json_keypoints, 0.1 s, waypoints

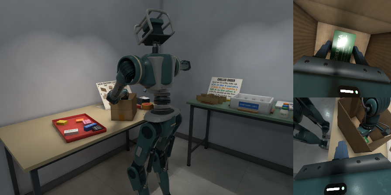R 325 -234 230, 0 67 -74, 94 25 23, 0. L 481 -135 33, 22 -30 -93, -81 -58 0, 69. Base. Camera -714 955 552, 63 -74 -24, -76 -65 0
{"right": {"points": [324.2, -313.8, 319.7, 315.2, -236.2, 228.2, 334.1, -231.1, 232.8]}, "left": {"points": [455.6, -99.2, 145.0, 445.0, -160.7, 33.1, 517.9, -108.8, 33.5]}, "base": [0.0, 0.0, 0.000]}

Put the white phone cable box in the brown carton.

{"right": {"points": [323.7, -313.1, 320.5, 315.1, -236.1, 228.3, 334.0, -231.2, 232.8]}, "left": {"points": [455.4, -99.0, 163.9, 445.7, -160.6, 52.2, 517.4, -108.4, 52.3]}, "base": [-0.1, 0.0, 0.000]}
